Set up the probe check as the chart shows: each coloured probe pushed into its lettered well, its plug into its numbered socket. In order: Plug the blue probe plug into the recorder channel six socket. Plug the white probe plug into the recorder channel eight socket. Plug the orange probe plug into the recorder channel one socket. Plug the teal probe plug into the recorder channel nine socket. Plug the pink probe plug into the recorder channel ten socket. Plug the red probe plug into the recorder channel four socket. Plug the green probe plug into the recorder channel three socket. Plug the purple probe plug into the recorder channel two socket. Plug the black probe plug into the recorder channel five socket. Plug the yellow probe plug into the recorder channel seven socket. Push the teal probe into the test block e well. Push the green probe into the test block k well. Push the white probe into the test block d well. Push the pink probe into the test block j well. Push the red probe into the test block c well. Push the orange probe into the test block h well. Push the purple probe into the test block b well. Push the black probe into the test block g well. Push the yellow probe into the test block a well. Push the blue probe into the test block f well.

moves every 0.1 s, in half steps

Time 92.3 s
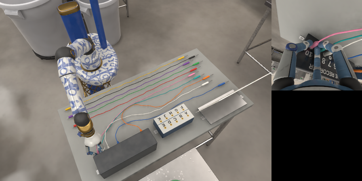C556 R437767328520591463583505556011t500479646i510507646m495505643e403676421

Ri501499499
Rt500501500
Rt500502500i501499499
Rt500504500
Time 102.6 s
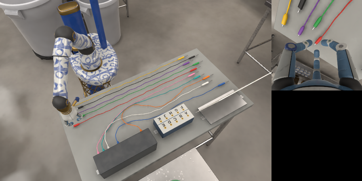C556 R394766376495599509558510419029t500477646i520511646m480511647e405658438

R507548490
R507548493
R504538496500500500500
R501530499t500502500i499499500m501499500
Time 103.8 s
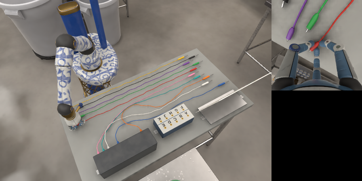C556 R395778375495600509558510419016t500484648i515508647m487507646e405664431

Rt500507497i495497497m505497497
Rt500517492i484491490m517490490
Rt500525486i475485482m527485481
Rt500526484i474484479m527483479
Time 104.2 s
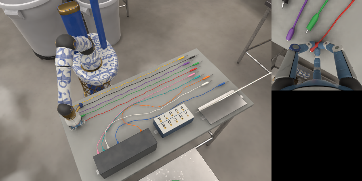C556 R395779375495599509558510419006t500486646i507507643m494507643e405664431

Ri478484482m522484481
hold
Rm520483482
Rt500524485
R501488499500496500500
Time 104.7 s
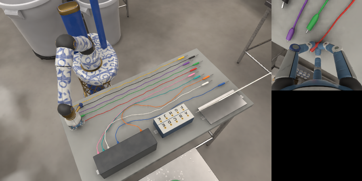C556 R395779375495599509558510419006t500487646i507508643m496508643e405664431

R504466499499488499500
R521454497496476498500
R544460495494464500500
R568474491493454498500
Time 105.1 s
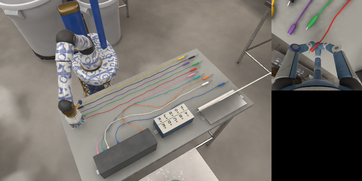C556 R400771374494600506570508429006t500487646i507508643m495508643e407660435

R585488489493450498500
R597494487493448498500
R600496487493446498500
R598498485492446497500
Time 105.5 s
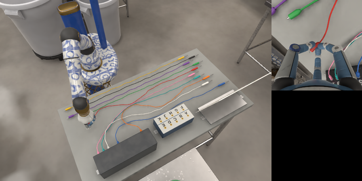C556 R419769371494600498592505460006t500487646i507508643m496508643e412659437

R597498487493446495500
R598498488492446497500
R597496487492446497500
R598496485492446497500
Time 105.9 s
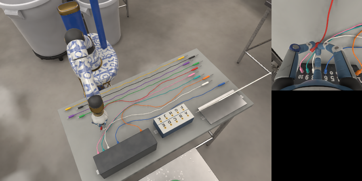C556 R439769368498600491600502499006t500487646i507508643m496508643e417661436

R597496487492448497500
R597498487492448497500
R595498485492448497500
R583500478493452495500
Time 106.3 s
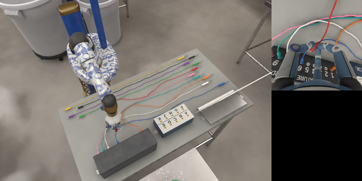C556 R460768365504599486593502536006t500487646i507508643m496508643e422665433

R565502473494462497500
R548504466496474498500
R534506463496482498500
R522506468497490497500
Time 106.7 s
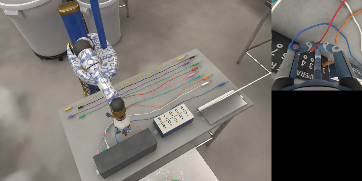C556 R471769358508599485583502556006t500487646i507508643m496508643e426672427

R509502481
R503500492
hold
Rt500524486m521483481
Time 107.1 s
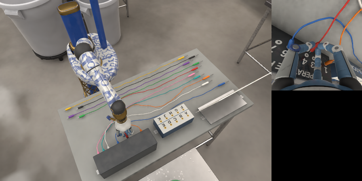C556 R473770355509598484582502557006t500487646i507508643m496508643e426674426

hold
hold
R502496490497500500500
R505494482
R508500482
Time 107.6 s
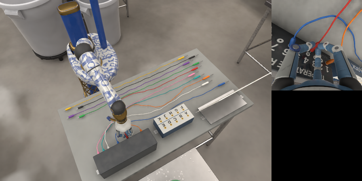C556 R473769354509598483582502557006t500487646i507508643m496508643e426675425

R508504488
R507500490499500499500
R505496493496500498500
hold
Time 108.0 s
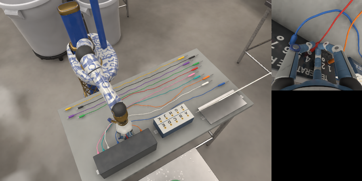C556 R475769351509598482582502557006t500487646i507508643m496508643e427677424

hold
hold
R500494497499500499500t500527482i474481475m525480475
R501490499496500496500t500528482i473481474m525480474
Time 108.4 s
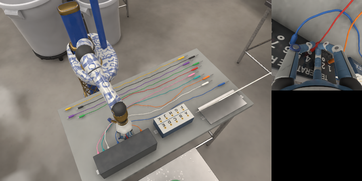C556 R475769351510598481582503557006t500487646i507508643m496508643e427676424

R503488497493500495500t500528481m525479473
R502488496490500495500
R503490494490500495500
R503494492490500495500i473481475
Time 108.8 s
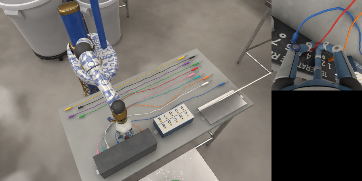C556 R475768351512596477582503557005t500487646i507508643m497508643e426673426

R505496490
R505496493
R503496494
R501496499497500497500
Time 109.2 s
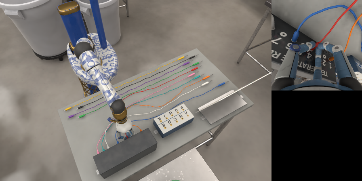C556 R475767350513596475582504557005t500487646i507508643m497508643e426673426

Rm524479474
hold
hold
R501498499t500515492i485489489m514488489
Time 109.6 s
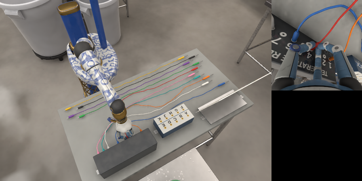C556 R475767350514596474582503557005t500487646i507508643m497508643e426673427

Rt500500501i499500500m501500500
Rt500499500i501500500m499500500
Rt500499500i501501500m499501500
Rt500498499i501500499m499502499
Rt500498499i501501499m498502499
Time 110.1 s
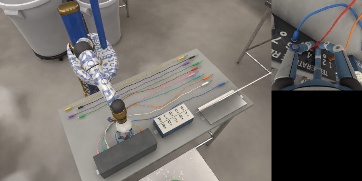C556 R475767350514595474582503557010t500485646i509509644m495509644e426673427

Rt500497499i502501499
Ri501500500m497501500
R500500500t500499500m497501501
R500500500497500500500
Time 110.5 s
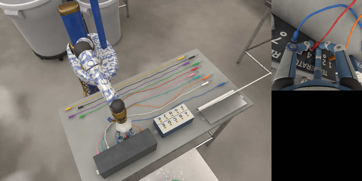C556 R475767350514595473582503557014t500482645i511510643m494510643e426672427

R500504503489500494500i499500500m497501501
R500506506482500489500
R500504506485500492500m499500500
Rt500499501i503500502m496500502
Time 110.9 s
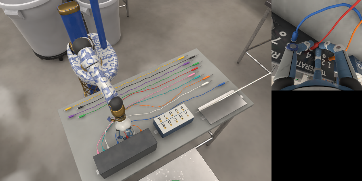C556 R475768350519591464582505556015t500482645i510510643m491511643e425669430

hold
Rt500501501i505499503m495497503
Rt500504500i501498502m499496502
Rt500505500i499498501m501496501
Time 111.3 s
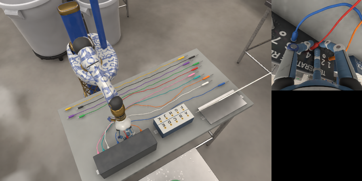C556 R476768350519591464582505556018t500482647i514509646m487509646e425669430

Rt500501500i497498500m503497500
Rt500499500i500499500m504497500
Rt500507497i493495496m508495496
Rt500520490i479487486m521488485
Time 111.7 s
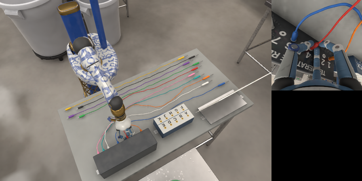C556 R476768350519591464582505556014t500483647i513508646m490506647e425669430

Rt500530481i468481473m531482472
Rt500531479i469480471m529480472
R503498500t500532478i473480474m525480475
R504496499t500531479i474479475m524480476
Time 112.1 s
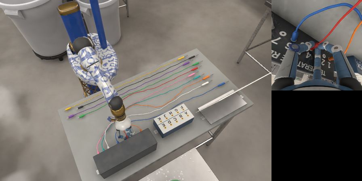C556 R476768350519591464583505556005t500485646i507507644m496506643e425669430

R507496493t500530480m524479476
R510496490m523479476
R512496486
R513498485i474478475m522478477
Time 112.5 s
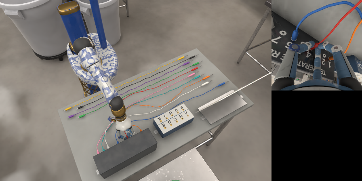C556 R476768350518592465583505556005t500485646i507507644m497506643e426669429

R513498485
Ri471481473m526481474
hold
hold
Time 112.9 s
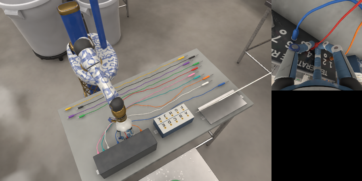C556 R476768349518592465583505556005t500485646i507507644m497506643e426670429

R506496497t500516491i484489488m514489488
R501496501497498497500t500499500i500499500m500499500
R497496506t500499500i501500500m499500500
R495498507496498498500t500499500i501501500m499501500
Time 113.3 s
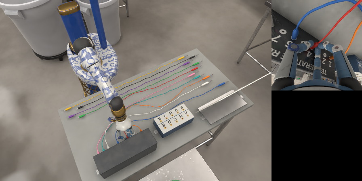C556 R476768349519591464583505556009t500482647i509507645m495506644e425669429

R495498507t500500499i501501499m499501499
Rt500498499i502501499m498501499
R499500501t500497499i502501500m498502500
Rt500498500i503501501m497502501
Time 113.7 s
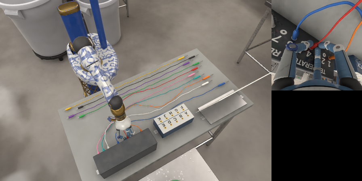C556 R476767350520591462582505557013t500480646i511509644m493508643e425668430

Rt500500501i504501501m493503502
Ri505501502m492502503
R497496503501502499500i505501502m492501503
R488478517503506500500m495501502
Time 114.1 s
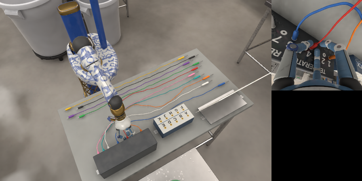C556 R475767351520591463583505556021t500480647i516510646m485510646e425668430

R475460534503512500500
R457456545507526499500m498500500
R442466549514540501500t500498500i503501500m497501500
R430480546517550501500t500497500i503502500m497501500
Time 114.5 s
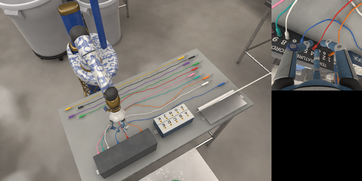C556 R465759360513593465593501537025t500479647i518510646m482510646e422659439

R426490541518554499500
R422496540520556501500m498501500
R421498538520556501500
R421498541520556501500
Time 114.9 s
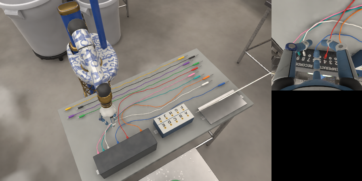C556 R451758368503596473600498503029t500477647i519512646m480511647e420654446

R418498541520558501500
R414498542520558501500
R406498546520556501500
R399498550520556501500
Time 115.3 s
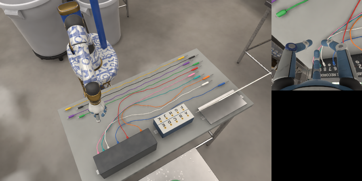C556 R433758377495599487593499463030t500477647i520512646m480512647e417651450

R392498554520556501500
R389498557520556501500
R389498554520556501500
R405506542517548501500
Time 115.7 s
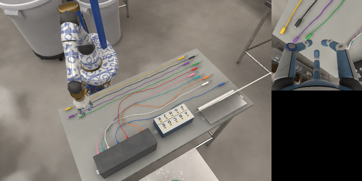C556 R411758389494600502571506430030t500477647i520512646m480512647e411648454

R427514527513536499500
R454528510508520500500
R475534496
R488524492
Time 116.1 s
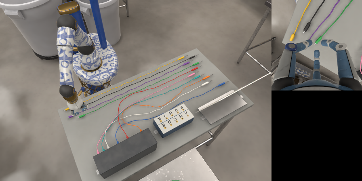C556 R400763393495599509558510419030t500477647i520512646m480512647e408650450

hold
hold
hold
hold
hold
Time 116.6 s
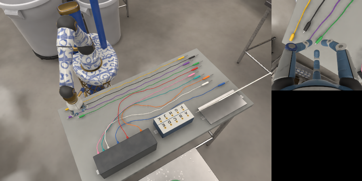C556 R399764392495599509558510419030t500477647i520512646m480512647e408651449

R504520496
R509540492
R512550489
R509546492
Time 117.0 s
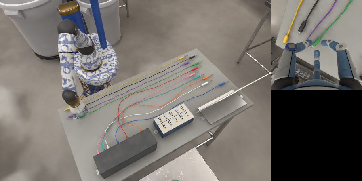C556 R401772390495599510558511419030t500477647i520512646m480512647e408654444

R506540497e512518475
R501530499t500502500i499499500m502499500
R501520499t500505498i496497498m505497498
R499512501t500503500i499499500m502499500
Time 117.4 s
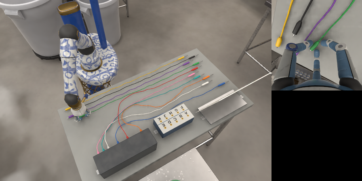C556 R401778390495599509558511419024t500480646i518510646m482510646e410657440

R500508503t500505500i497498500m504498500
R499506501i498499501
R499504501t500505500i497498501
Rt500503500i497498501m503498501
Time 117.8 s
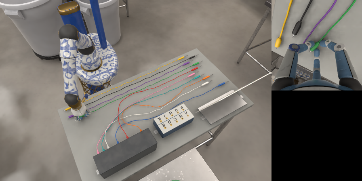C556 R401778390495599509558510419018t500484647i516509646m485509646e410657439

Ri497498501
Rt500502499i498499499m501499499
Rt500512494i487493492m512493493
Rt500522488i475486483m524486483
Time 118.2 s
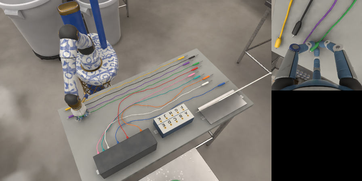C556 R401779390495599509558510419011t500486646i511508644m490508644e410657439

Rt500526484i471483478m528483478
Ri477483481m523484481
Rm520483482
hold
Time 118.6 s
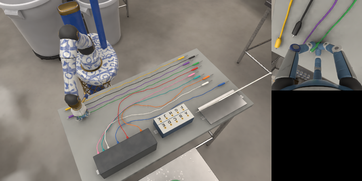C556 R401779390495599509558510419006t500488645i506508643m495508643e410657439

Rt500524486
R500498500
R503478500499492499500
R511458498497482500500
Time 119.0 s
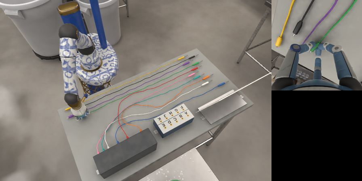C556 R402776390495600508561510421006t500488646i506509643m495509643e410656440

R533454491494470500500
R559466484493460498500
R580482475494452497500
R593492471494448497500
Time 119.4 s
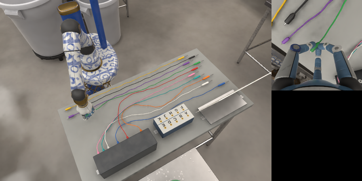C556 R412770387494600503579506439006t500488646i506509643m495509643e412653445

R597498470493446498500
R599498471492446497500
R599496471492446497500
R599496471492446497500
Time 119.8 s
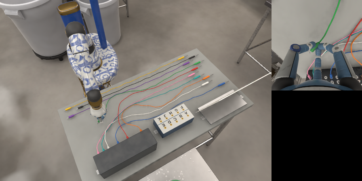C556 R435769379496600495598503479006t500488646i506509643m495509643e418656443

R599498471492446497500
R599498471492446497500
R597496470492446497500
R597496470490448495500
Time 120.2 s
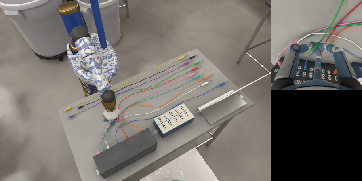C556 R456769373500599489598502518006t500488646i506509643m495509643e423660439

R597498470490448495500
R593500468492448497500
R574502465493458498500
R555504462494470497500
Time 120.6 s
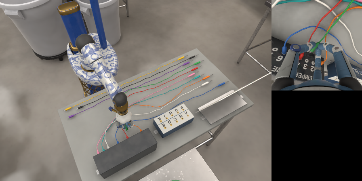C556 R474769365506599485587502549006t500488646i506509643m495509643e428667433

R540504460496480496500
R527506461497486497500
R515504472497492500500
R508502488
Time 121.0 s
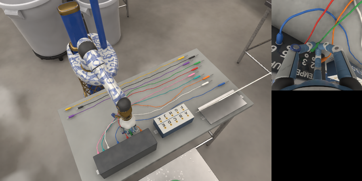C556 R479770359508598484582502557006t500488646i506509643m495509643e431673428

R503500497499500499500
hold
hold
hold
R502496490497498500500
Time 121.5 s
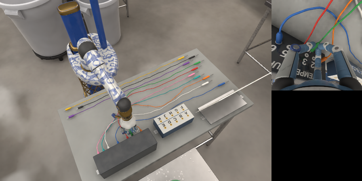C556 R480770359509598484582502557006t500488646i506509643m495509643e431674428

R502494482
R505498482
R508504488
R507502490499500499500
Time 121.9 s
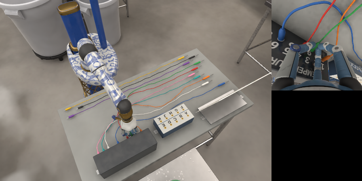C556 R481769355509598483582503558006t500488646i506509643m495509643e432676426

R503498492496500498500
R500496494
hold
hold
